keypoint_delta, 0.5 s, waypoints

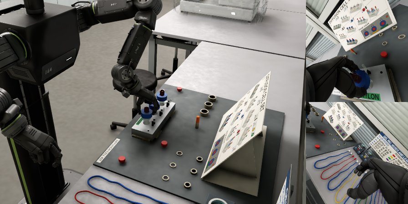R -274 577 597, 0 100 0, 99 0 -16, 42, tips 13 12 105, 20 66 105, 5 67 105, -8 33 55, -18 33 50. L -5 702 1019, 0 100 1, -99 0 -13, 40, tips 11 -10 104, 19 -63 105, 6 -63 105, -8 -36 47, -18 -35 43. Base. Camera 1602, 1 54 84, 100 -3 0

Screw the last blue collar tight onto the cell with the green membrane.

R501500500495500501503500500t500501500i500500500m500500500r500500499l500500500 L496502499543500549457500451t502476496i500511498m500512496r500501500l500500500 B500500500
